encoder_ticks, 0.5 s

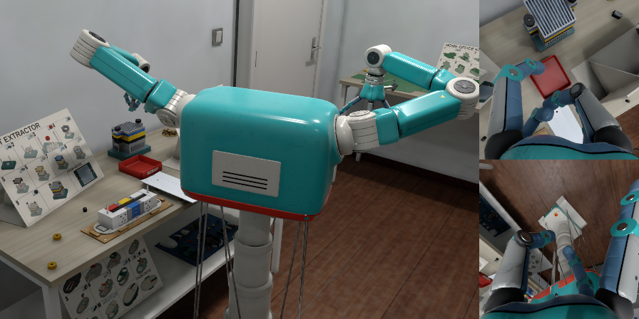R joints 86 77 -55 122 112 -101 -112, 354 -273 359, 0 0 -100, -100 0 0, 19, tips 0 -16 123, 93 0 111, 0 16 123, -96 0 108. L joints 35 124 -52 117 -90 46 22, 367 601 272, 40 25 -88, 91 -3 41, 0, tips 0 -17 98, 33 0 123, 0 -19 87, -33 0 124. Torso joints 493. Base. Camera -1283 -352 912, 87 28 -41, 32 -95 4
3027,2925,1418,3437,3328,896,769,19,0,-16,123,93,0,111,0,16,123,-96,0,108,2445,3461,1454,3376,1019,2567,2304,0,0,-17,98,33,0,123,0,-19,87,-33,0,124,493,0,0,2048

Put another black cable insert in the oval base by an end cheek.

3027,2923,1417,3434,3326,896,767,19,0,-16,123,96,0,108,0,16,123,-96,0,109,2438,3451,1451,3379,995,2559,2337,0,0,-22,90,33,0,123,0,-19,91,-33,0,124,493,2,0,2048
